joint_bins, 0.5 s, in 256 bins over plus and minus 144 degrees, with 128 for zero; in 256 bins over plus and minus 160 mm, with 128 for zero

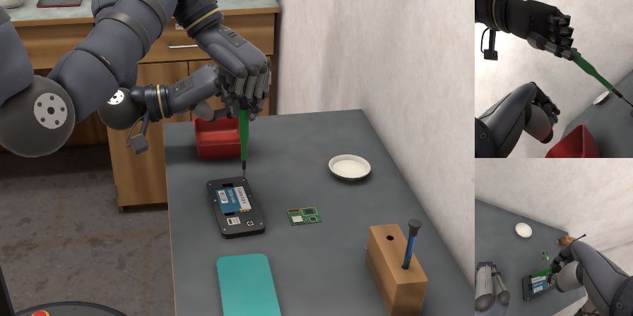R joints 27 9 -60 104 -12 -108 73, 459 -40 1021, -1 -12 -99, 93 -38 4, 3, tips 15 34 124, 16 59 125, 6 45 63, -10 43 56, -22 42 50. L joints 19 18 -87 81 -76 -91 106, 461 76 962, 84 25 -49, -51 3 -86, 0, tips 21 -44 80, 18 -48 125, 6 -43 74, -10 -40 67, -22 -39 60. Torso joints 920. Base. Camera 509 -868 1489, -6 83 -56, 100 7 -1

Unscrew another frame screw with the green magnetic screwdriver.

128 128 128 128 128 128 128 0 128 128 128 128 128 128 128 128 128 128 128 128 128 128 128 128 128 128 128 128 128 128 0 128 128 128 128 128 128 128 128 128 128 128 128 128 128 128 128 128 128 128
